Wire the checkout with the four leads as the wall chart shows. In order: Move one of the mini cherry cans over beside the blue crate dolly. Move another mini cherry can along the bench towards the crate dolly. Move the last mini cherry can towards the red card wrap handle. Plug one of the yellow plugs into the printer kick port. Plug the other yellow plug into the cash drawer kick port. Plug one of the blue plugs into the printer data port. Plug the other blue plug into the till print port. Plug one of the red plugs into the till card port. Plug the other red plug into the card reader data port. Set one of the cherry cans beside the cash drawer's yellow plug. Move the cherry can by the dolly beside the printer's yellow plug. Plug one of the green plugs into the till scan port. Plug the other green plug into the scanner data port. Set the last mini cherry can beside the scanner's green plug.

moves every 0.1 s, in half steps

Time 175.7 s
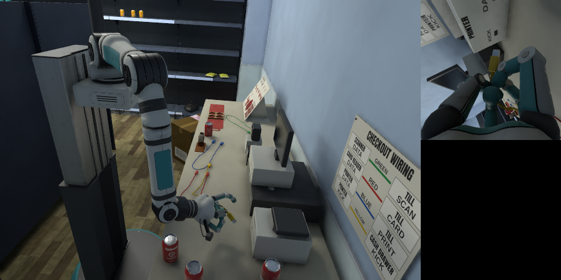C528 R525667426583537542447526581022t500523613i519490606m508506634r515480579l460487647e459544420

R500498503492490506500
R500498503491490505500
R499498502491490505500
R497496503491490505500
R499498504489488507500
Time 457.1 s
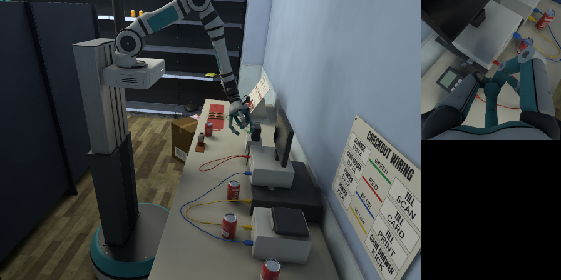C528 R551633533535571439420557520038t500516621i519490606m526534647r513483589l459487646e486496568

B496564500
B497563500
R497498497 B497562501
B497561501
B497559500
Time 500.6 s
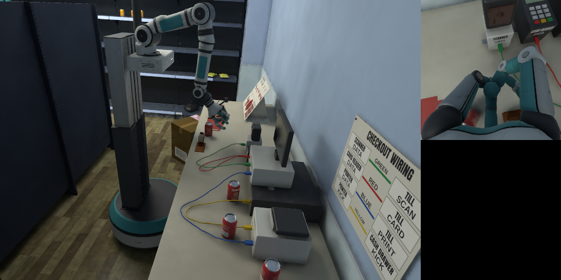C528 R533658601568572485429559461034t500516621i519490606m523531646r513483589l463488647e491511610

R421500567505514507500
R420500566503512505500
R420500566501508506500
R420498566495504506500
R425498560493500505500
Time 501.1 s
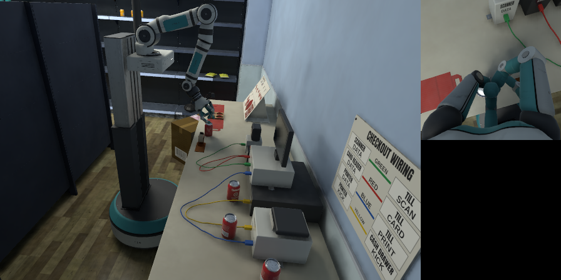C528 R509658621562576479422555469034t500516621i519490606m523531646r513483589l463488647e496512629

R435500553493498505500
R454504537
R468508523497500503500
R482506509
hold
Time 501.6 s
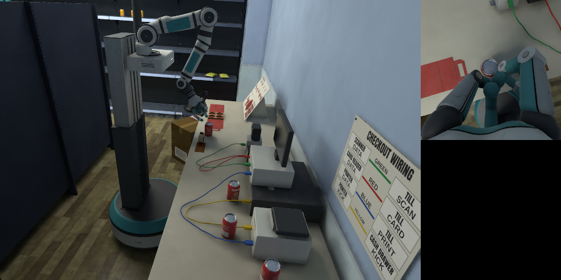C528 R500659628560577477421552467034t500515622i519490606m523531646r513482589l463488647e498516645

hold
hold
R498498499
hold
Rm506509500l490497500
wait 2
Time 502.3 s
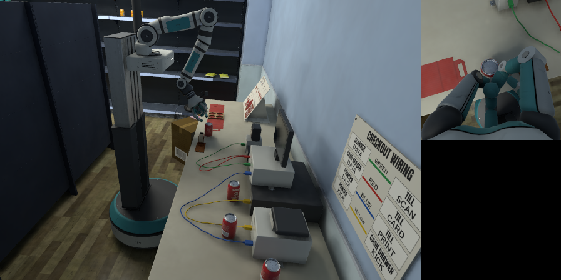C528 R500659628560577477421552467037t500515622i519490606m525535646r513482589l459487647e498516645

hold
hold
hold
hold
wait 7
R514514493501498498500
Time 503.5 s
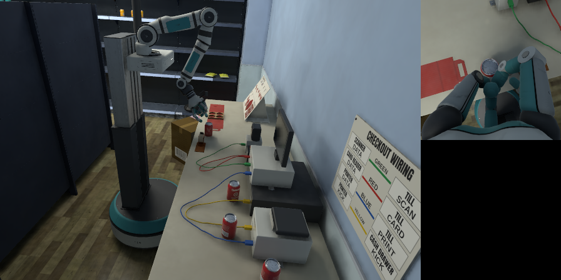C528 R500659628560577477421552467042t500515622i519490606m529540646r513482589l453485647e498516645

R529530487
R531540487
R526542490
R517538496
R507530495
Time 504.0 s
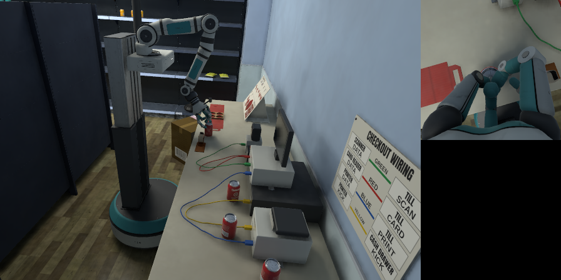C528 R507668626561576478422552466041t500515621i519490606m529540646r513483589l453485647e500524641

R501516496
R500512497
hold
hold
hold
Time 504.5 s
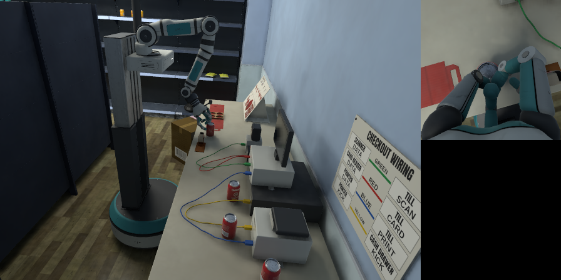C528 R508671626560577478422552466042t500516621i519490606m529540646r513482588l453485647e501527640

hold
Rm499498500l502501500
Rm496494503l507502503
hold
Rm494492501l511503500
Rm492489499l514504498
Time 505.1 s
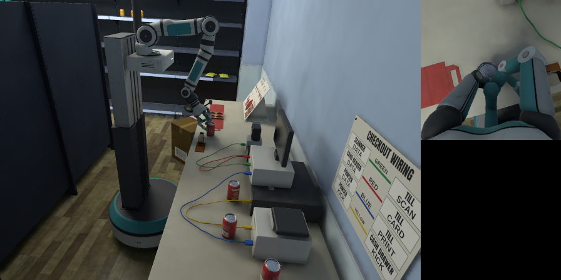C528 R508672626560577478422552466037t500515622i519490606m525534649r513482588l460487649e501527640

Rm492489498l514505497
Rm492489498l513504497
Rm492489497l514505496
Rm492489496l514505495
Rm491489495l514507495
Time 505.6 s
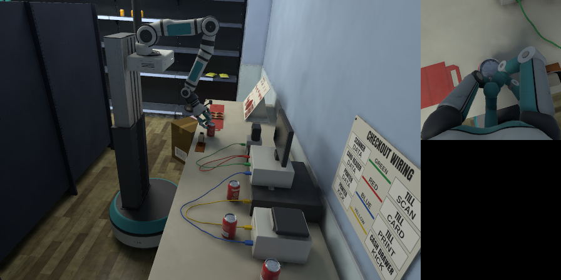C528 R508672626561576478422552466028t500516622i519490606m518523648r513483589l472490647e501527640

Rl513507495
Rl512507495
hold
R498494499m490491495
R498474499
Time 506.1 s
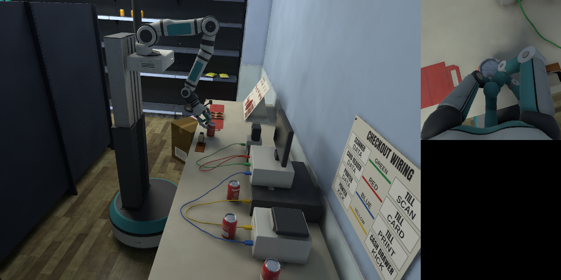C528 R508671626561576478422552466028t500516621i519490606m519522648r513483589l473490647e501527640

R498452499
R502440491502502501500m495494497
R509442479502504501500
R527458455504506501500
R539480434506510499500
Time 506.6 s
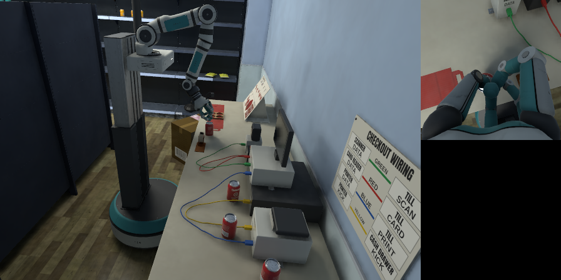C528 R511658621559577478420552469019t500515622i519490606m509513643r513482589l484496642e496511634

R545492420507510498500
R546496419506506499500
R546498419503504500500
R546498419501502498500
R546498419
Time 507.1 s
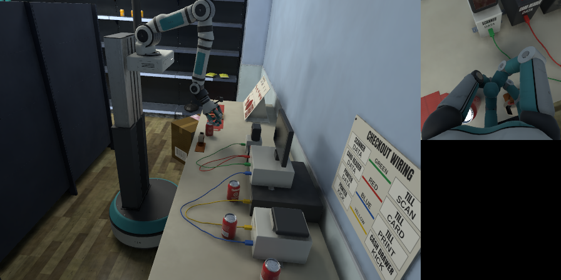C528 R524658600559578477419554476019t500515622i519490606m509513643r513482589l484496642e491507613

R546498419498496499500
R545498420497494500500
R545498420497494500500
R544500425494492501500
R538504432494492501500
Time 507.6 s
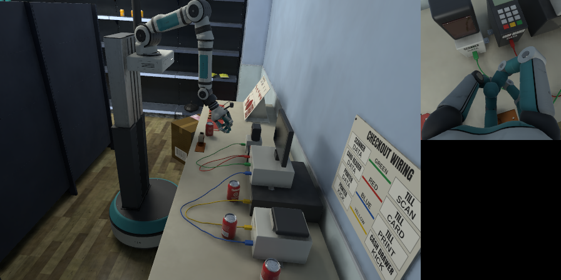C528 R537658578560577478421553470019t500516621i519490606m509513643r513482589l484496642e485509599

R527518452494494501500
R516534471
R506544489
R500546497
R497540500
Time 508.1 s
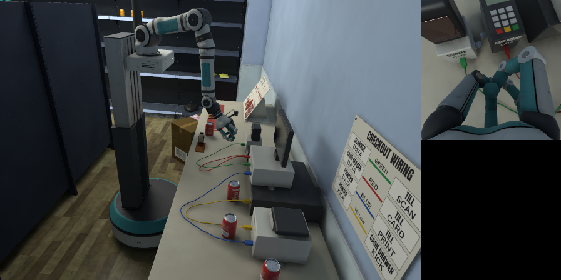C528 R541667570560577478421552467019t500515622i519490606m509513643r513482589l484496642e487519594

R496528502
R497514500
hold
hold
hold
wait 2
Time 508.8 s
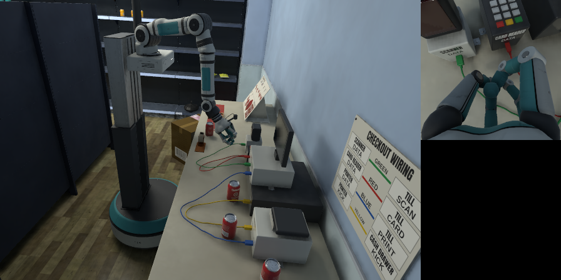C528 R541671570560577478421552467019t500515621i519490606m509513643r513483589l484496642e488523594

R497496503
hold
R499498502
hold
hold
R491478514
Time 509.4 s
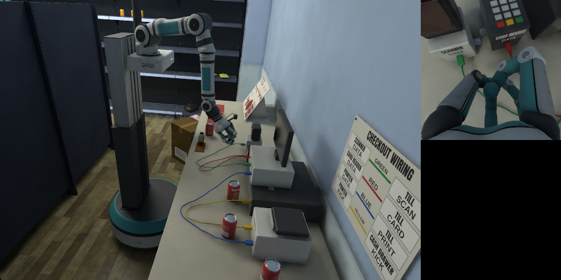C528 R541671571560577478421552467019t500515622i519490606m509513643r513482589l484496642e488523594

R481456529500500503500
R470442545502500504500
R460440558503500505500
R451456571505502507500
R448476582506504508500
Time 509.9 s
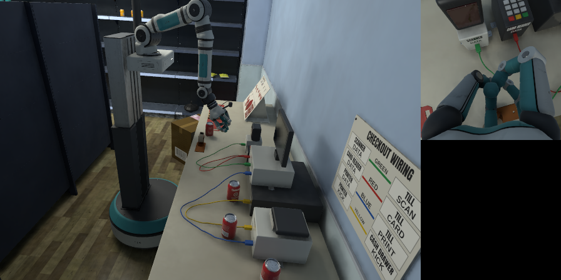C528 R531658586556580480419549469019t500515622i519490606m509513643r513482589l484496642e486507602

R446492585505504509500
R444498586505502509500
R443498585505500509500
R444498584502498510500
R443500585501496508500
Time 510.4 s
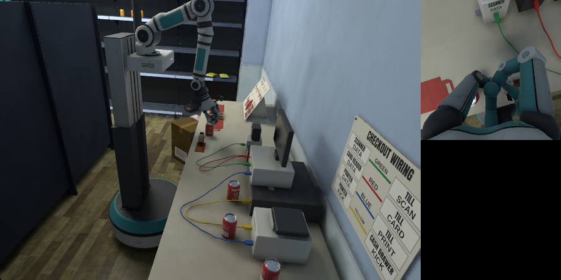C528 R516658609549586482414543471019t500516622i519490606m509513643r513482589l484496642e490503618

R444500584501496508500
R448500576501496508500
R455500567502496507500
R465502549502498507500
R476502532
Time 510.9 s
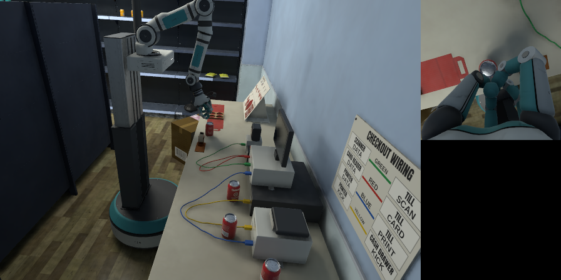C528 R505658627543589484412537469019t500515621i519490606m509513643r513483589l484496642e492502636

R487500515
hold
hold
hold
hold
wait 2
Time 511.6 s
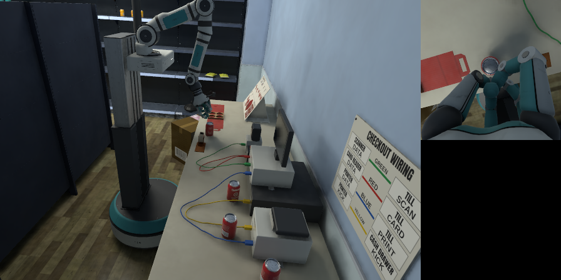C528 R504658629543589484412537469019t500515621i519490606m509513643r513483589l484496642e492502639

R498500496
hold
hold
hold
Rm507510502l489495503
Rm507509502
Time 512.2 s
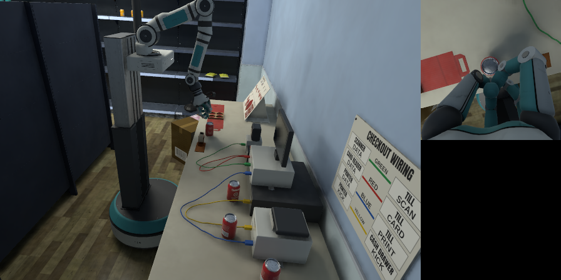C528 R504659628543589484412537469020t500515622i519490606m510514643r513482589l483496643e492502638

Rm507510502l489495502
Rm508510502l488496502
Rm508511502l488496501
Rm508511501l487496501
Rm508511501l487496501
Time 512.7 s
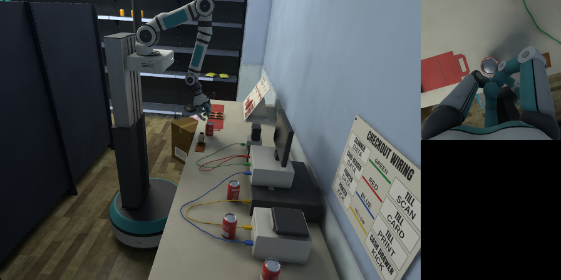C528 R504659628543589484412537469034t500515622i519490606m522530646r513482589l464488646e492502638

Rm507509500l489496501
hold
hold
R512514495
R528530492502502501500
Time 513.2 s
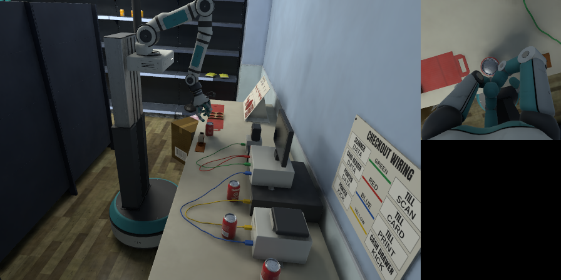C528 R505660628543589484412537469041t500516622i519490606m529539646r513482589l454485647e493504638

R529540490
R520542491
R509538495
R504528498
R501516498
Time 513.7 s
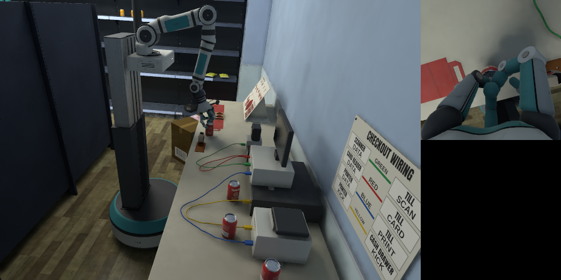C528 R510670627542589484412536470041t500515621i519490606m529539646r513482589l453485647e497513636

hold
hold
hold
Rm493491500l510503500
Rm495494503l507502502
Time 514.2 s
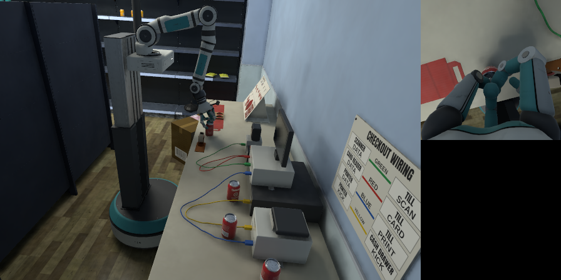C528 R511671627542589484412536470042t500516620i519490606m529539646r513482588l454485647e497514636

Rm495493502l509503502
Rm494491500l511504500
Rm492489498l513504498
Rm492489498l513505497
Rm492489497l513504497
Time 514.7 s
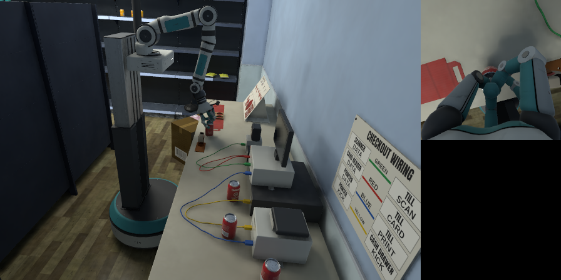C528 R511671627542589484412536470032t500516619i519490606m521528648r513482589l469490648e497514636

Rm491489496l514505496
Rm491490496
Rl512506495
hold
hold
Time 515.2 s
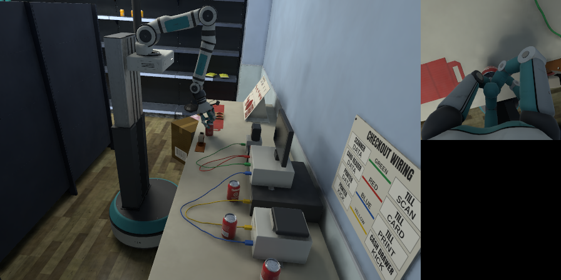C528 R511671627542589484412536470032t500516620i519490606m521527649r513483589l470489648e497514636

R497478497
R498454496
R503440490503502497500
R507440479503504497500
R521458455504506498500
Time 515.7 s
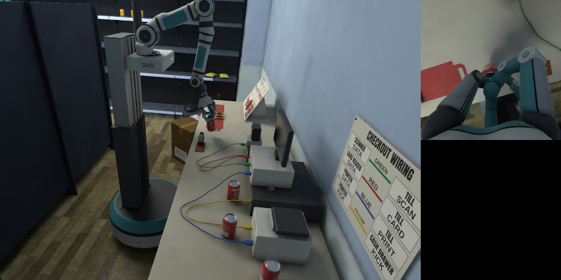C528 R512659624543589485412538472031t500515622i519490606m521527649r513482589l471489648e492503634

R536480434507508498500
R544492422507508498500
R543496419506506499500
R545496420504504498500
R544498422
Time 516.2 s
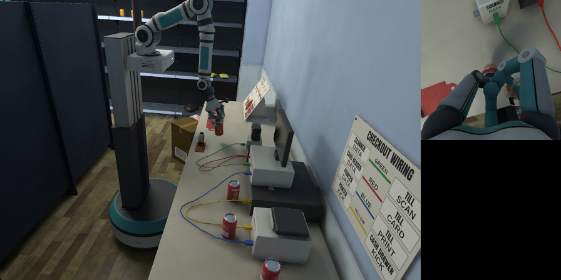C528 R525658603543589487411540479032t500515621i519490606m521527649r513482589l471489648e488500616

R544498422
R544498422498498499500
R544496422497496500500
R544496422496494499500
R544496422494494501500
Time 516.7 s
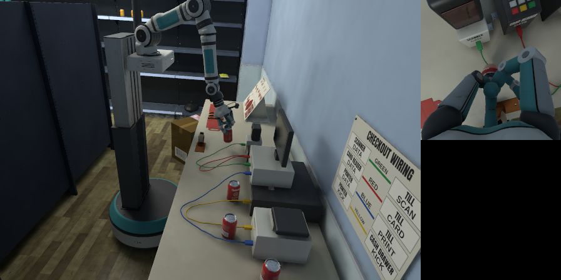C528 R537658582544589487412540475032t500516621i519490606m521527649r513482589l471489648e485503603

R540500427493494502500
R531514443493494502500
R521530463494496501500
R510542482
R501546496
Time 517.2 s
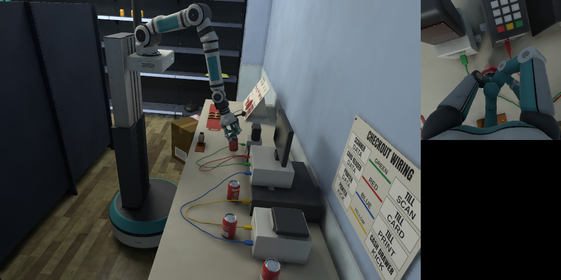C528 R543666570543589485412537470031t500516621i519490606m521527649r513483589l471489648e486513597

R497542500
R497530500
R497514500
R495506503
hold
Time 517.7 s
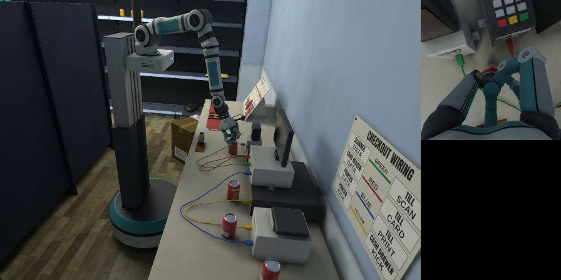C528 R544670570543589484412538470032t500516620i519490606m521527649r513482588l471489648e488518596

hold
Rt500501500m505507500l491497500
Rt500500501m507510500l490497500
Rt500500501m506510500l490497499
R496504502500498500500t500500501m508511500l488496500
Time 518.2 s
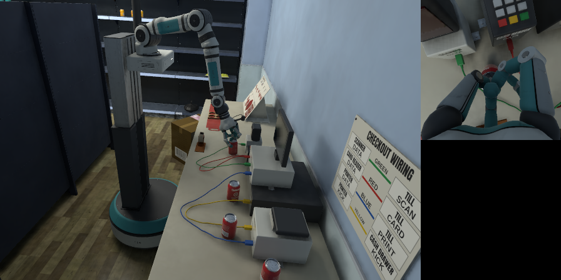C528 R544671570543589484412537470039t500516620i519490606m527535649r513482589l462486647e488519596

Rm503504500l490497500
Rm501501500l494498501
Rm499498500
Rl500500501
hold
Rt500500501
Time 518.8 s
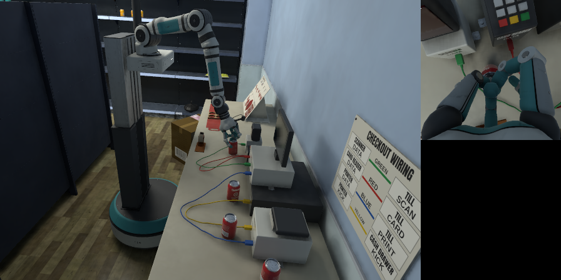C528 R544671570543589484412537469040t500516619i519490606m529537649r513482589l455483649e488519596

hold
hold
R488478505
R477450509
R468428507500500497500m500501500l500501499
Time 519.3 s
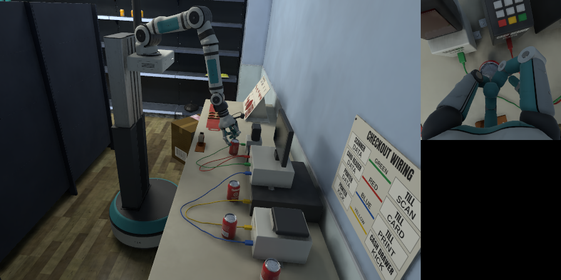C528 R542666571543589484412537469040t500514622i519490606m529537649r513482589l455483649e486514597

R459420503499500494500m500502499l499501499
R446424490497500487500m500502498l499501498
R434432474494500479500
R427440463492502472500
R425444459491504470500l499500500
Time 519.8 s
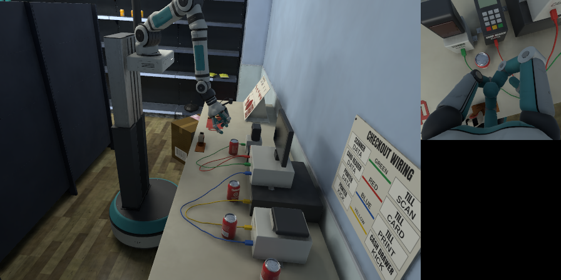C528 R527646566556581481419548468040t500514622i519490606m529539647r513482589l454485647e474497593

R424444460489506470500m500501500
R425444462487506469500l499500500
R430448463486508470500
R437454466488508474500
R452464473489508478500
